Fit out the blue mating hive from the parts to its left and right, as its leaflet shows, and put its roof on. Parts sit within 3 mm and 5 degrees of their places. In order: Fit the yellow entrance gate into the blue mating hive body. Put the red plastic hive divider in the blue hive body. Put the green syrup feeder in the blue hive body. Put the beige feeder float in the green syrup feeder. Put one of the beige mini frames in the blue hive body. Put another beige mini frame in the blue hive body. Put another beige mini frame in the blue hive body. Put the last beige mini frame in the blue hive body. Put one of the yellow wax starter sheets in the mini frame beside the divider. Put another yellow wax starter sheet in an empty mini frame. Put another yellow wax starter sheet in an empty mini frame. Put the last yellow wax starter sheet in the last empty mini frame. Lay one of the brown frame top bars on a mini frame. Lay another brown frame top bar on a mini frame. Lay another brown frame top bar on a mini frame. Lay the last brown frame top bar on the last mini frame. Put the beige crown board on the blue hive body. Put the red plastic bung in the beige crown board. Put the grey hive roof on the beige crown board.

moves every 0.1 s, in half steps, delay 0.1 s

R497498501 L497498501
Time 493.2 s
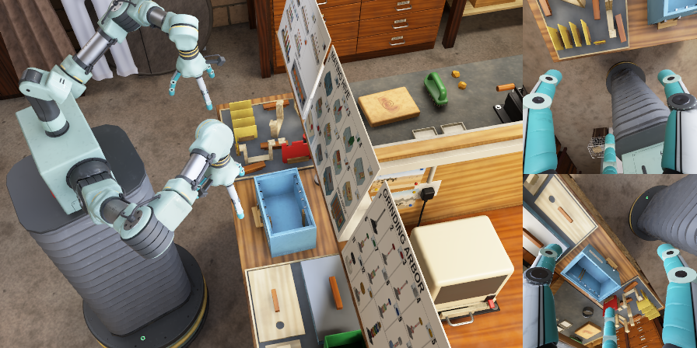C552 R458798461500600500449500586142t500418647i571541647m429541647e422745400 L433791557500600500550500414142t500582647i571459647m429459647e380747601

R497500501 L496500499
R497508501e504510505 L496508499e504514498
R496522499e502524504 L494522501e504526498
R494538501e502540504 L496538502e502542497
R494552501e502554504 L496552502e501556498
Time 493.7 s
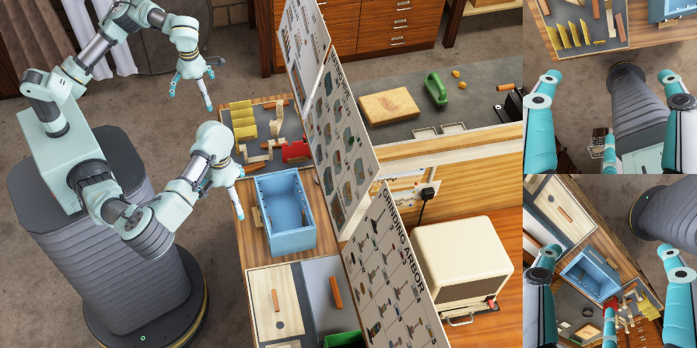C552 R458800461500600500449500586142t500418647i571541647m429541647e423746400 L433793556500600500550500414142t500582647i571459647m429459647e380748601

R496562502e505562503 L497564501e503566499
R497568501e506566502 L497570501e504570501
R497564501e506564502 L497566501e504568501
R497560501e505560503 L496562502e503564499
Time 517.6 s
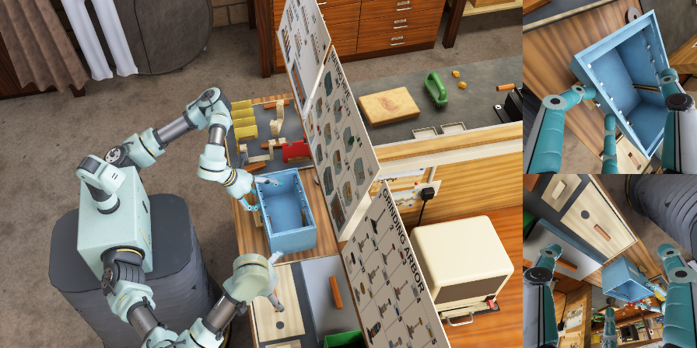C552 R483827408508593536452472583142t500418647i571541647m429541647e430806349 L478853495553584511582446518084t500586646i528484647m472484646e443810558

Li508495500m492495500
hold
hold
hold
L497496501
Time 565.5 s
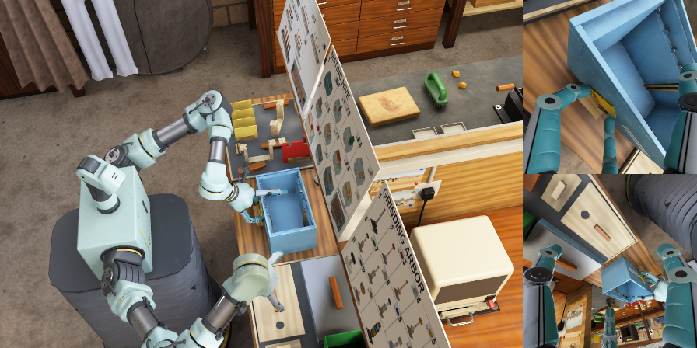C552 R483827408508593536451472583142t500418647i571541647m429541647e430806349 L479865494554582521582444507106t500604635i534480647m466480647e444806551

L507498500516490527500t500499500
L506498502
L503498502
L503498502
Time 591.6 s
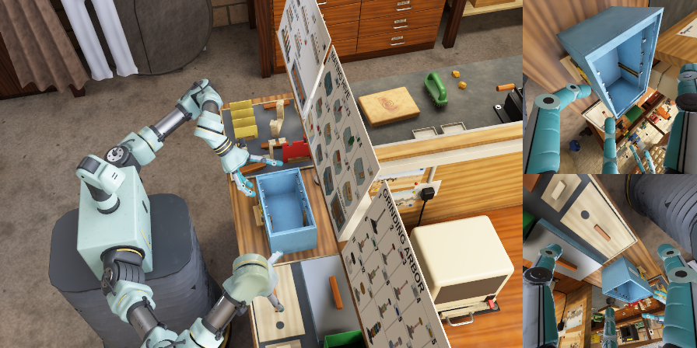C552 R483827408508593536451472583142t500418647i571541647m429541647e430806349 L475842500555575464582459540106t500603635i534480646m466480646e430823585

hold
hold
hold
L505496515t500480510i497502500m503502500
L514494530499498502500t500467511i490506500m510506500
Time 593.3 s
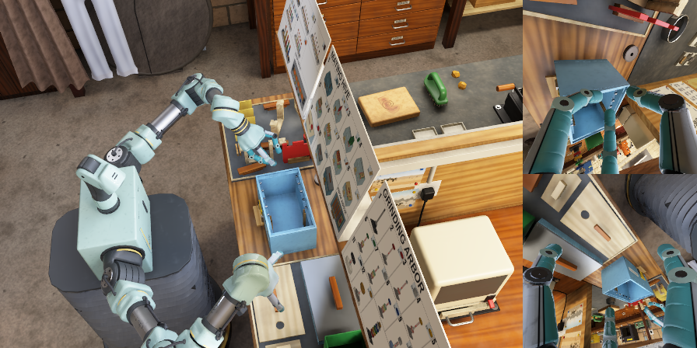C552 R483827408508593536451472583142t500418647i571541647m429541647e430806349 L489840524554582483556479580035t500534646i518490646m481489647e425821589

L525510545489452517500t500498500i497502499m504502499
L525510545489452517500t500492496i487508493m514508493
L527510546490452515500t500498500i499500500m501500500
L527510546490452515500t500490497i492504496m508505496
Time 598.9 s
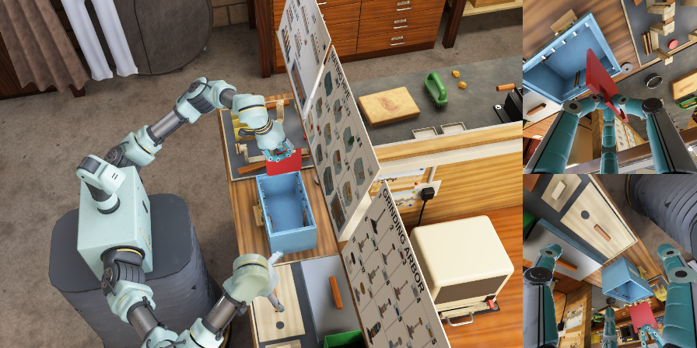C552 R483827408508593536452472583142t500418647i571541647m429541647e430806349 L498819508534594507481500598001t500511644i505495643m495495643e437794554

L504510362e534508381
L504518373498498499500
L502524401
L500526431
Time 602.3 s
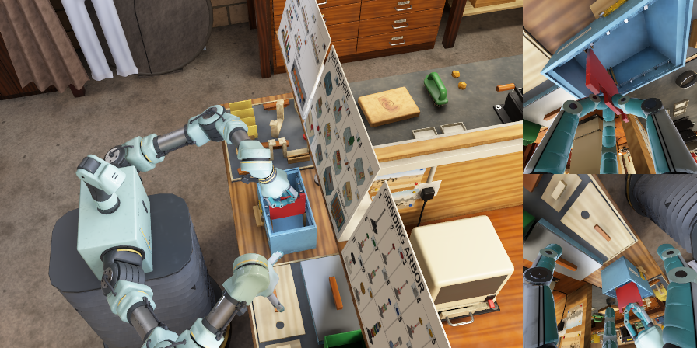C552 R483827408508593536451472583142t500418647i571541647m429541647e430806349 L500836479533594507481499598001t500511644i505495643m495495643e447804533

hold
hold
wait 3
L499510502
L497524501501500498500
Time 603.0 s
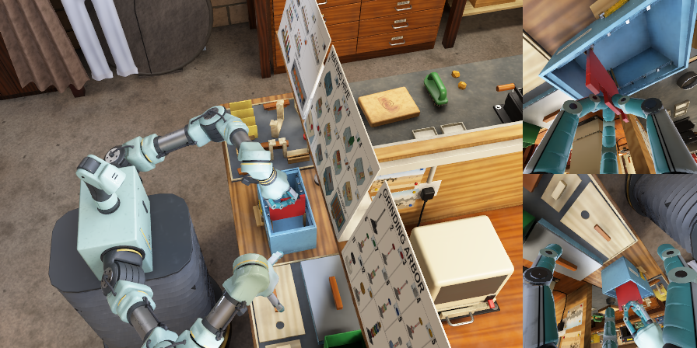C552 R483827408508593536451472583142t500418647i571541647m429541647e430806349 L500837479533594507481499598001t500511644i505495643m495495643e447805533

L497546501e509526508
L496562502
L496572502
L496574502
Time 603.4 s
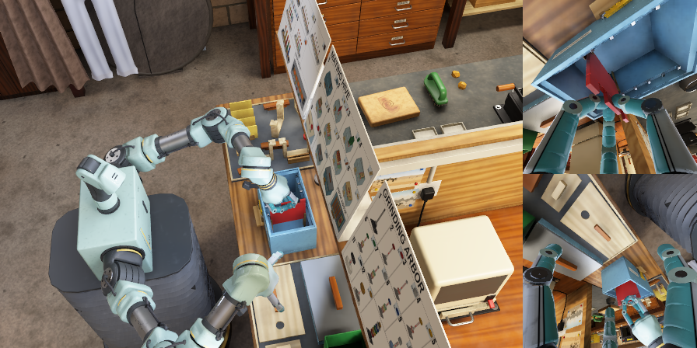C552 R483827408508593536452472583142t500418647i571541647m429541647e430806349 L500844479534594508481499598001t500511644i505495643m495495643e448808534

L497564501
L497550501
L497532501
hold
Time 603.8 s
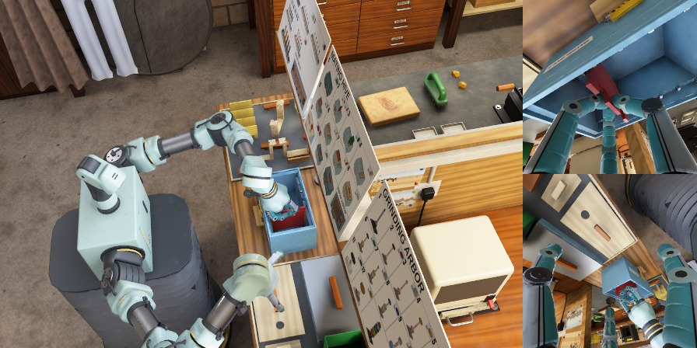C552 R483827408508593536452472583142t500418647i571541647m429541647e430806349 L500854479534594507481499598001t500511644i505495643m495495643e450815536

L496504502
hold
hold
Rt500500499i497498500m503498500
Rt500517505i483490505m517490505
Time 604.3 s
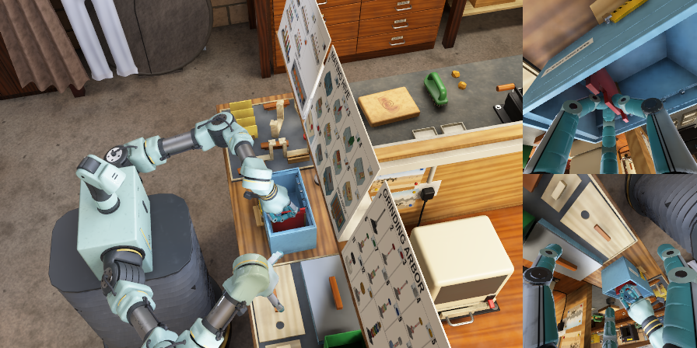C552 R483827408508593536451472583142t500418647i571541647m429541647e430806349 L500856479534594507481499598001t500511644i505495643m495495643e451816537

Rt500525507i483490505m517490505
Rt500525506i483490504m517490504
Rt500525503i483490502m517490502
Rt500526501i483490501m517490501
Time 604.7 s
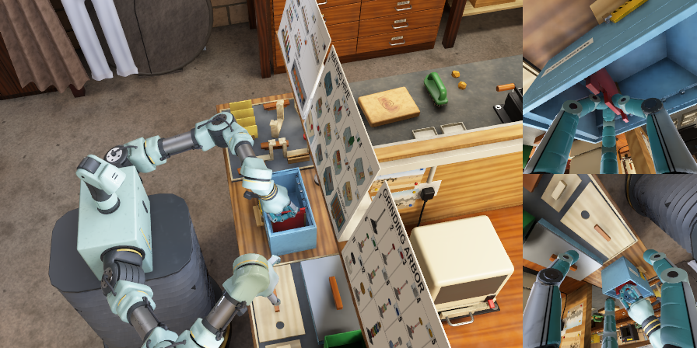C552 R483827408508593536452472583104t500443653i553530651m447530651e430806349 L500856479534594507481499598001t500511644i505495643m495495643e451816537

Rt500525499i483490500m517490500
Rt500523498i483490499m517490499
Rt500517496i483490498m517490498
Rt500514494i483491496m517491496
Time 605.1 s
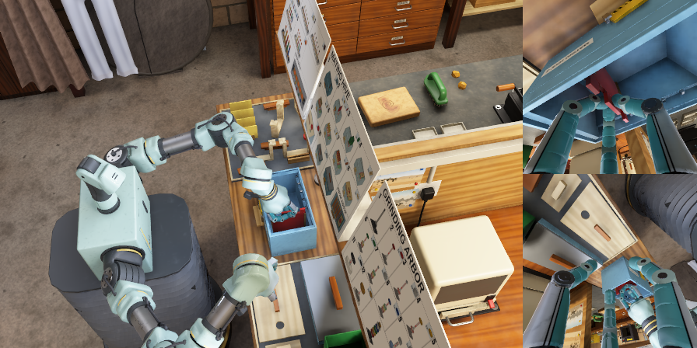C552 R483827408508593536452472583053t500472652i533519652m467519652e430806349 L500856479534594507481499598001t500511644i505495643m495495643e451816537

Rt500510495i484491496m513493496
Ri488493496m509495496
Rt500502499
hold
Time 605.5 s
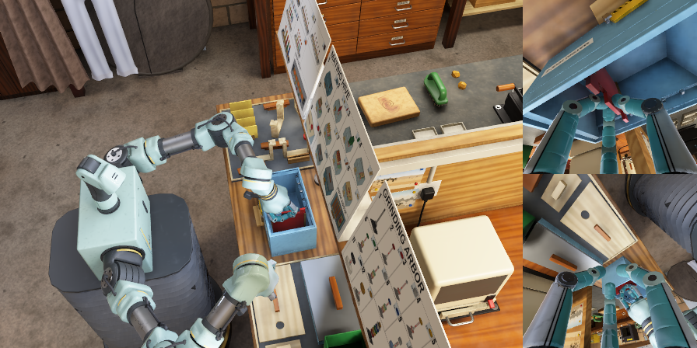C552 R483827408508593536451472583020t500485647i516509647m482511647e430806349 L500856479534594507481499598001t500511644i505495643m495495643e451816537

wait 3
R498496503
hold
hold
Lt500483490i482512486m518512486
R496498502 Lt500494497i494504496m506504496
Lt500501500i501500500m499500500
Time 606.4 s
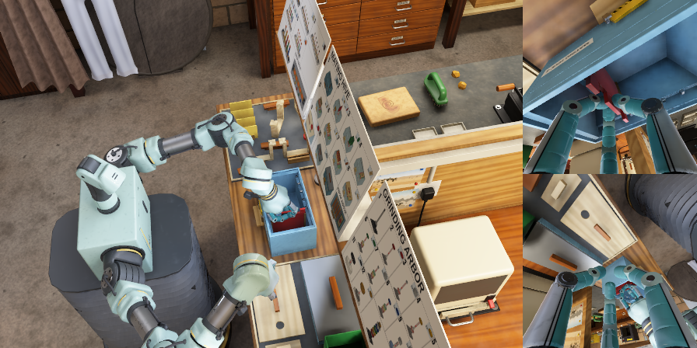C552 R483827408508593536451472583018t500485647i514508647m483510647e430805349 L500856479534594507481499598001t500511644i505495643m495495643e451816537

Lt500502500i502499500m498499500
Lt500503500i503499500m498499500
Lt500503500i503498500m497498500
Lt500503500
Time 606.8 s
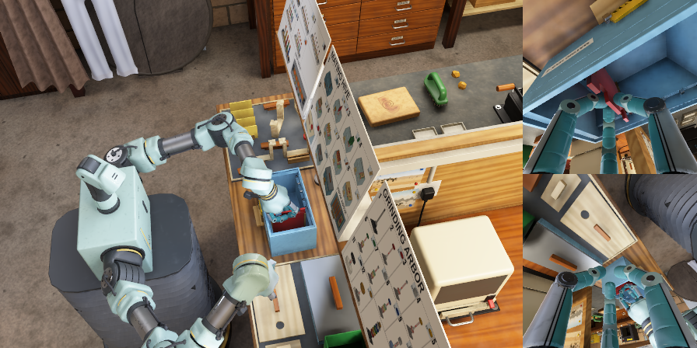C552 R483827408508593536451472583018t500485647i514508647m483510647e430805349 L500856479534594507481499598007t500515645i508494643m492494643e451816537

Li503498500m497498500
Lt500502501i505498502m495498502
Lt500503501i507498502m493498502
R499498502 L496496502i506498503m494498503
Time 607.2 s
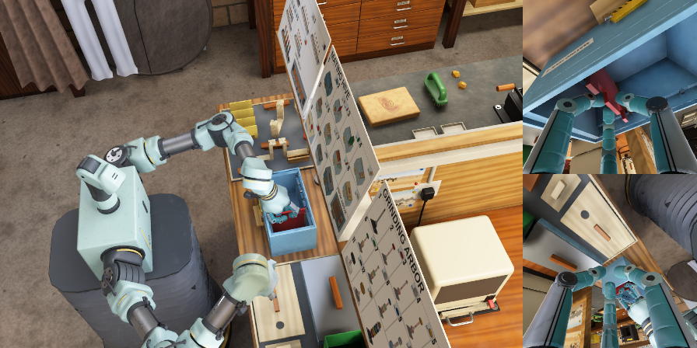C552 R483827408508593536451472583018t500485647i514508647m483510647e430805349 L500856479534594507481499598015t500518646i512491644m488492644e451816537

R512500496 L490484501t500502501i505498502m495498502
R529504488 L481470500
R559512476494494494500 L472454506
R584520466489486488500 L466444519t500501500
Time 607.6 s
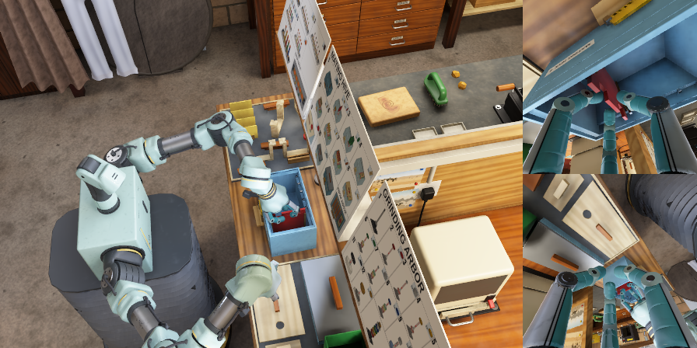C552 R486828407508593536451472583018t500485647i514508647m483510647e430805349 L498854479534594507481499598024t500520647i517489646m483490646e450815537

R598524459483478479500 L459438548500506500500
R604526458478472476500 L453436579499514502500
R598524459475470472500 L450440610497524501500
R592522465472468470500 L448444628494534501500
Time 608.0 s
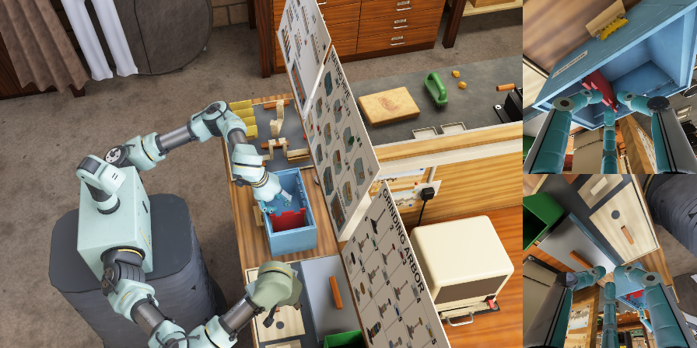C552 R501832401513595529440484579018t500485647i514508647m483510647e435805353 L493845486534594506485499599025t500521647i518489646m483489646e447809543

R587522466472466470500 L448452635493542503500
R584524466472466470500 L449456634493548503500
R582524465473466468500 L451462630493550503500
R582526465473466468500 L454466625493552503500
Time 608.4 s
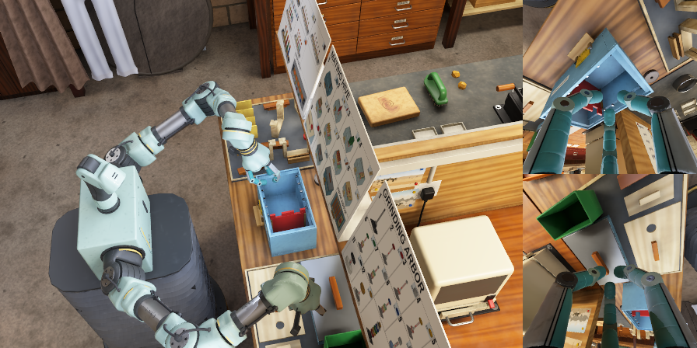C552 R515835395523595519426505568018t500485647i514508647m483510647e439804358 L485838505533594495507502600026t500521647i518489646m482489646e439808564

R583528464473466468500 L457470625492552502500
R587532466474468471500 L457472625492552502500
R587536466475470472500 L458472628492552502500
R583542468479472474500 L457472632492550502500
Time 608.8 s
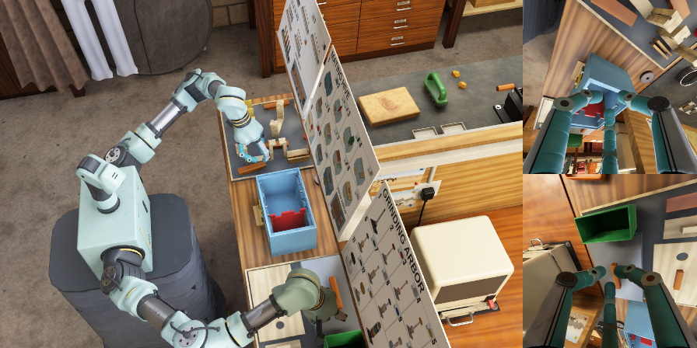C552 R528840389535593511418525551018t500485647i514508647m483510647e443806360 L479833524529594483533507594026t500521647i518489646m482489646e427810583

R570546469483478479500 L458472637493550503500
R558550473488484485500 L456474641494546501500
R539548480492492490500 L457476639494538501500
R526544486 L457478632496528499500
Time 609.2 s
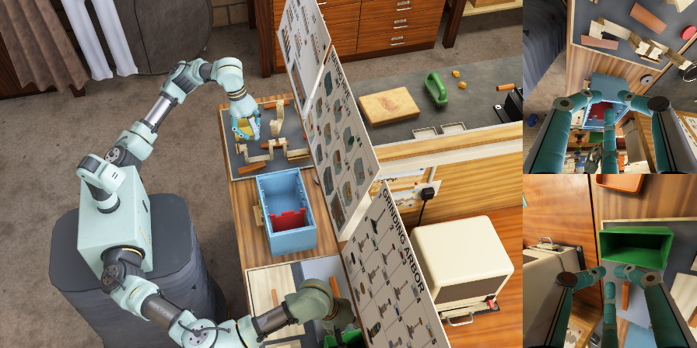C552 R540848384544590507416538539018t500485647i514508647m483510647e447811362 L473829544523594473556511582026t500521647i518489646m482489646e414812595

R512530493 L463482607497518501500
R505516496 L472486580
L482490546
hold
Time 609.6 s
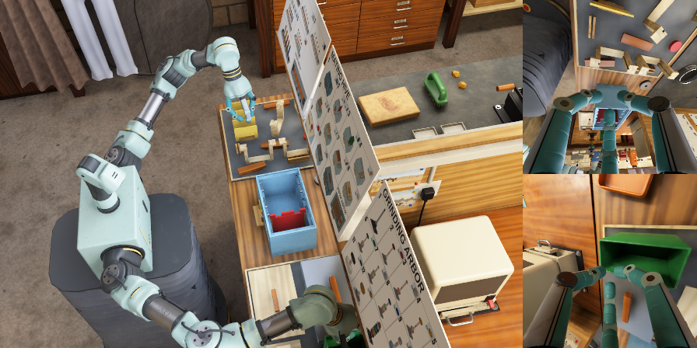C552 R543853383545589507416540538018t500485647i514508647m483510647e449815362 L468827561520593469564512576026t500521647i518489646m482489646e403812602

hold
hold
hold
L497498501
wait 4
R497498498
hold
hold
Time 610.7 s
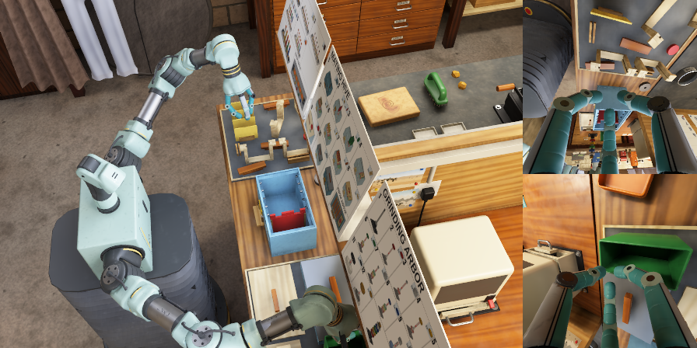C552 R543853383545589507416540538018t500485647i514508647m483510647e449815362 L468827562519593469564512576026t500521647i518489646m482489646e402811603

R497508498500498500500
R497520498
R497528498e503510499
R497530498
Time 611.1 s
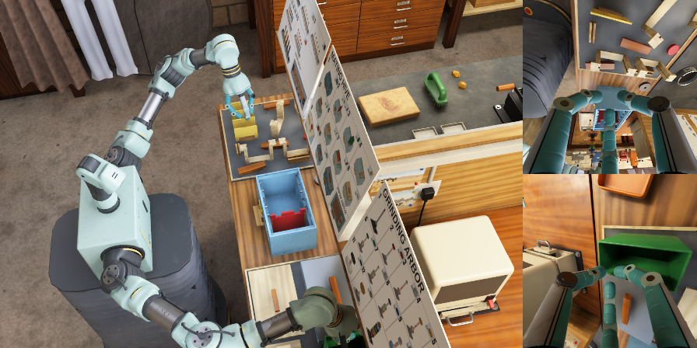C552 R543854382545589507416540537018t500485647i514508647m483510647e449816362 L468827562519593469564512576026t500521647i518489646m482489646e402811603

R496522499
hold
hold
hold
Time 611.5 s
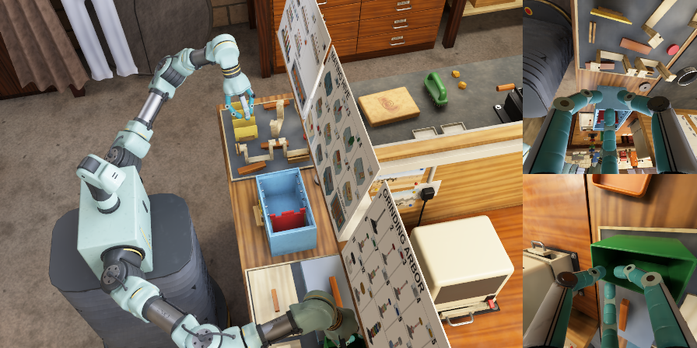C552 R543858382545589507416540537018t500485647i514508647m483510647e448817361 L468827562519593469564512576026t500521647i518489646m482489646e402811603

hold
Rt500507500i493496500m507496500
Rm508495499
Rm509495499
Rm510494497
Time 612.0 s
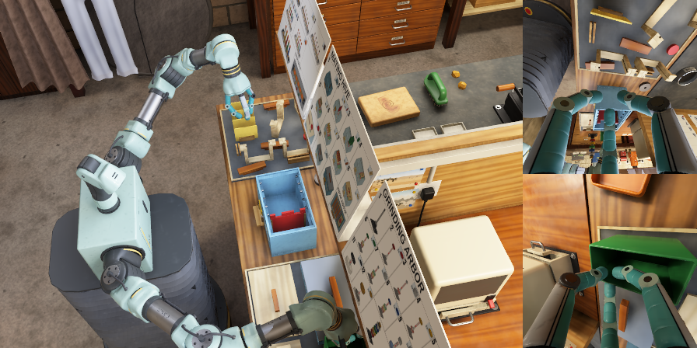C552 R542858382545589507416540537009t500489647i510506647m487507647e448817361 L468827562519593469564512576026t500521647i518489646m482489646e402811603

Rt500502499m511494496
Rt500503499i498499499m512493495
Rt500505498i496500499
Rt500506497i495500498
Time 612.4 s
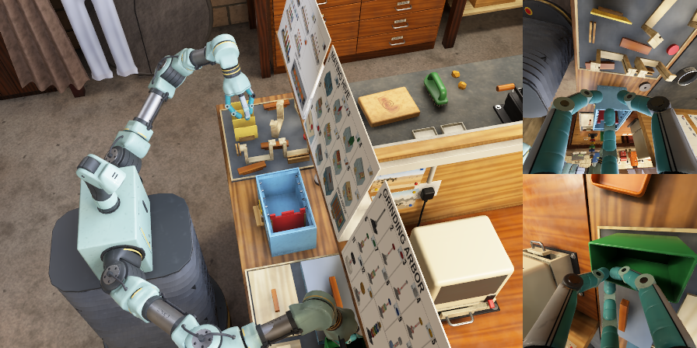C552 R542858382545589507416539537003t500490647i509504647m492505647e448817361 L468827562519593469564512576026t500521647i518489646m482489646e402811603

Rt500508496i493501497
Rt500508496i492501497
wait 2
R497482498
R492462497
R480436494
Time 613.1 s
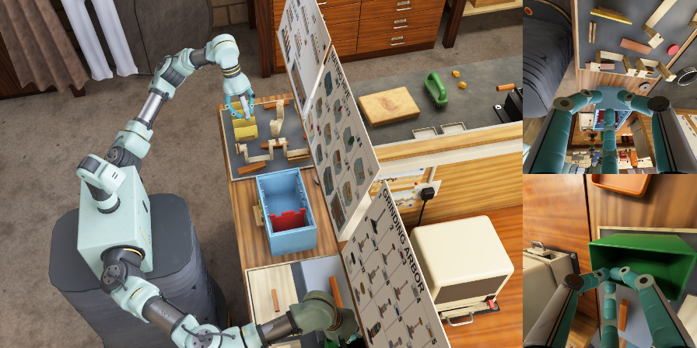C552 R542858382545589507416539537002t500492647i508504647m492505647e448817361 L468827562519593469564512576026t500521647i518489646m482489646e402811603

R466418497
R450416515
R439420539
R435430575
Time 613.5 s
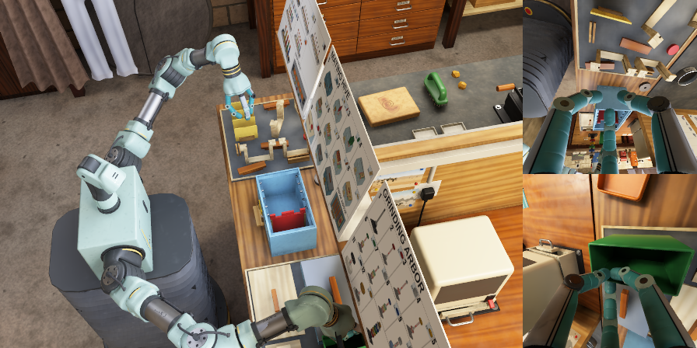C552 R539848382545589507416540537002t500492647i508504647m492506648e445812360 L468827562519593469564512576026t500521647i518489646m482489646e402811603

R435436603499498502500
R439442623
R443446635
R446450642500498500500
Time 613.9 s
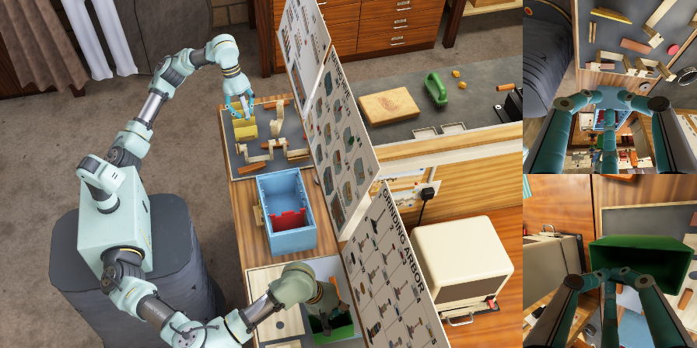C552 R530839395545589507416540537002t500492647i508504647m492506648e443806360 L468827562519593469564512576026t500521647i518489646m482489646e402811603

R448452643
R449456644
R451456645
R453460646502498501500
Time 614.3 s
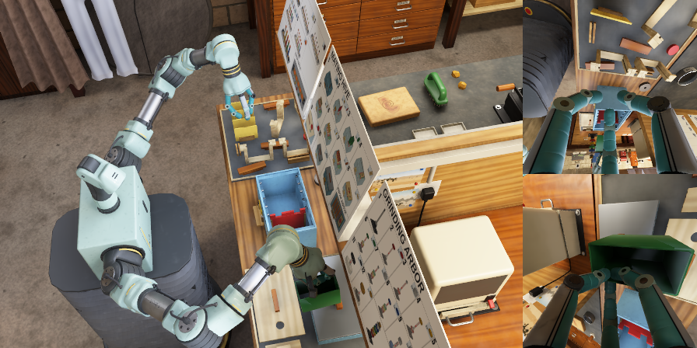C552 R522831416545589507416540536002t500492647i508504647m492506648e445799367 L468827563519593469564512576026t500521647i518489646m482489646e402811602

R454462647
R457464646
R459466647500498500500
R461470649
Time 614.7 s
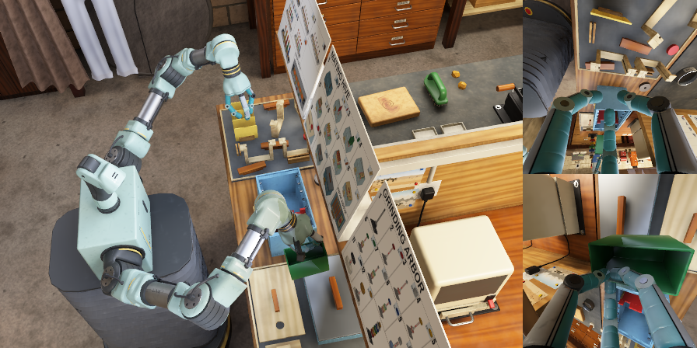C552 R516826439545589508415539536002t500492647i508504647m492506648e449793379 L468827563519593469564512576026t500521647i518489646m482489646e402811602

R461476649500498500500
R464486644
R466496633
R472508606
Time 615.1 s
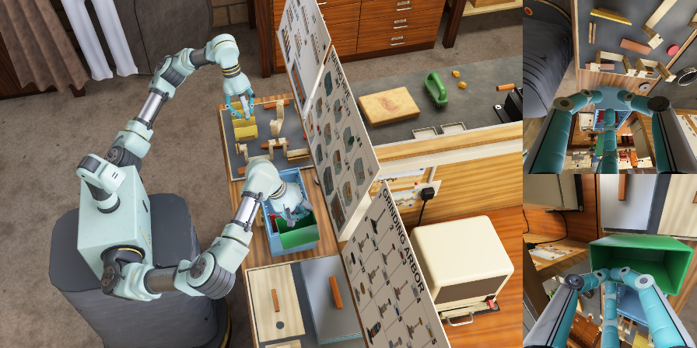C552 R510822462545589508415539535002t500492647i508504647m492506648e452787396 L468827563519593469564512576026t500521647i518489646m482489646e402811602

R479514577
R487514542
R492508519
hold
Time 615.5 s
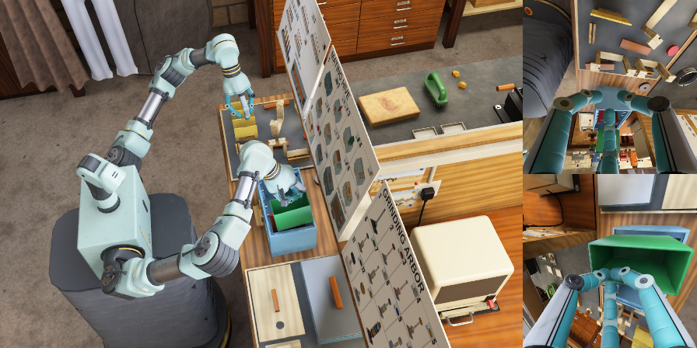C552 R507824476544589508415539535002t500492647i508505647m492506648e454787408 L468827563519593469564512576026t500521647i518489646m482489646e402811602

hold
hold
hold
hold
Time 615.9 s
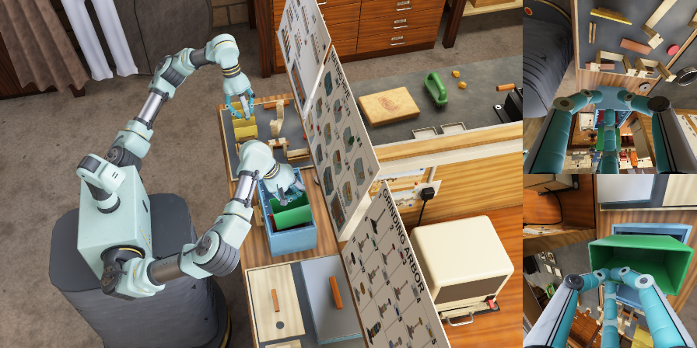C552 R507825477545589508415539535002t500492647i508504647m492506648e454787408 L468827563519593469564512576026t500521647i518489646m482489646e402811602

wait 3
R499496494
hold
hold
R499498494
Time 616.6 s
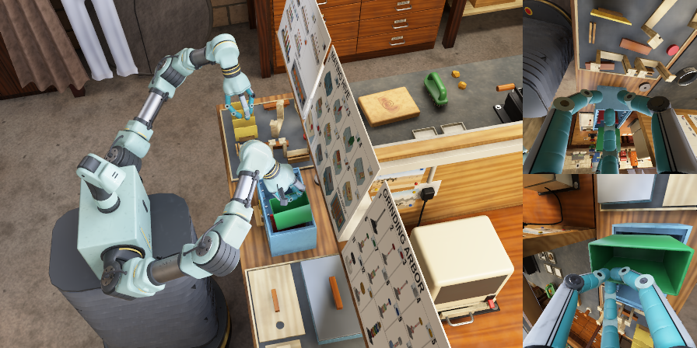C552 R507825477544589508415539535002t500492647i508504647m492506648e454787408 L468827563519593469564512576026t500521647i518489646m482489646e402811602

hold
R498498496
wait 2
R498498499498502503500
R500500500495504508500
R501504503493504515500
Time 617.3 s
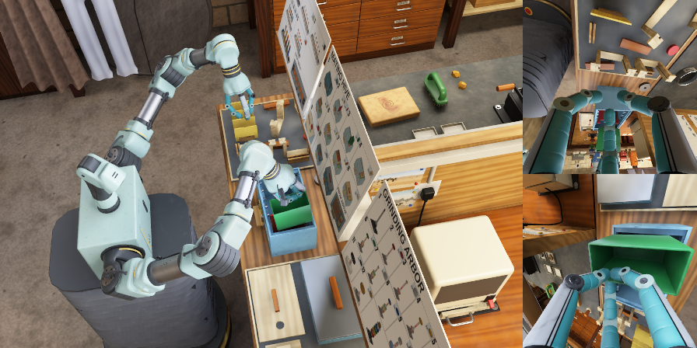C552 R507825477544589508415539535002t500492647i508504647m492506648e454787408 L468827563519593469564512576026t500521647i518489646m482489646e402811602

R502508504492506516500
R501518503493504515500
R500526500
R499524497
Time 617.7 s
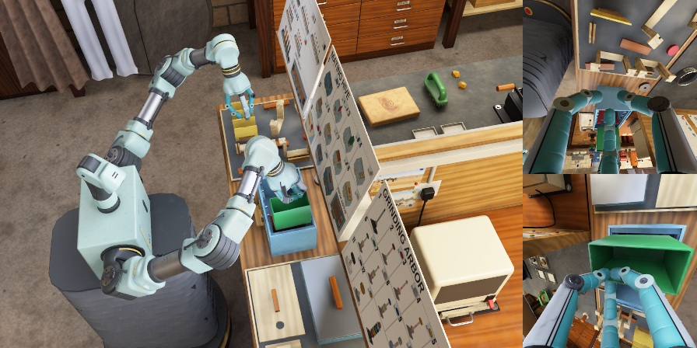C552 R507826478538593504413534536002t500492647i508504647m492506648e455786413 L468827563519593469564512576026t500521647i518489646m482489646e402811602

hold
hold
R497500498
hold
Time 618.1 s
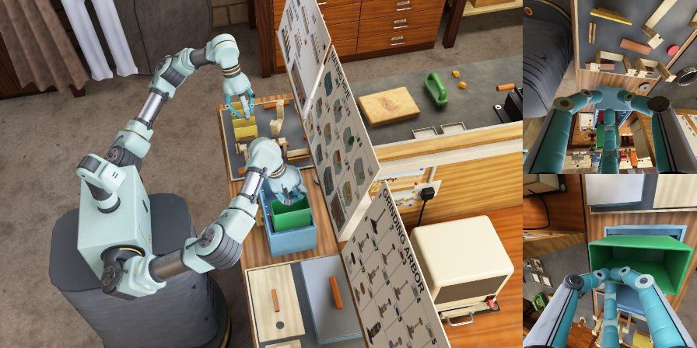C552 R508830477536593502412533536002t500492647i508504647m492506648e456788414 L468827563519593469564512576026t500521647i518489646m482489646e402811602

hold
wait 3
R499498497499500504500
R501500498499500509500
R503502499498500511500
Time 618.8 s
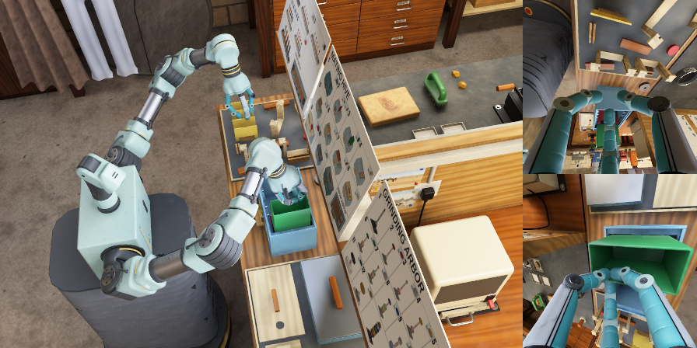C552 R508830478535594502412532536002t500492647i508504647m492506648e456788414 L468827563519593469564512576026t500521647i518489646m482489646e402811602

R502502501498500511500
R500508500
R499512497499502504500
R498518496
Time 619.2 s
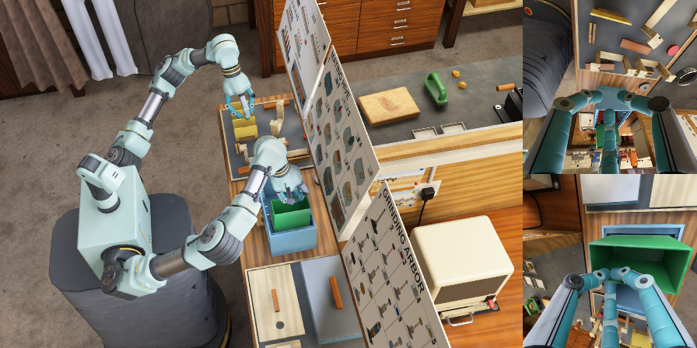C552 R508831478530595501411528535002t500492647i508504647m492506648e456788416 L468827563519593469564512576026t500521647i518489646m482489646e402811602

R499518494
R502514494
R505508496
R505508496
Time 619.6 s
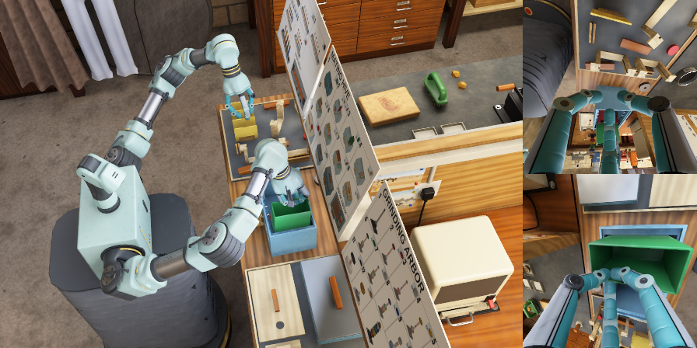C552 R508834478530595501411527536002t500492647i508504647m492506648e457790416 L468827563519593469564512576026t500521647i518489646m482489646e402811602

R502510497
R496512495499500497500
R492512495502500494500
R489510495503498492500
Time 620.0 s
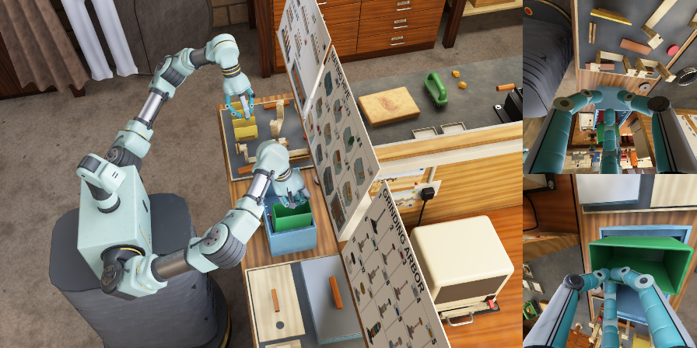C552 R509836478530595501411528536002t500492647i508504647m492506648e458791416 L468827563519593469564512576026t500521647i518489646m482489646e402811602

R486510496503498492500
R488506497502500494500
hold
hold
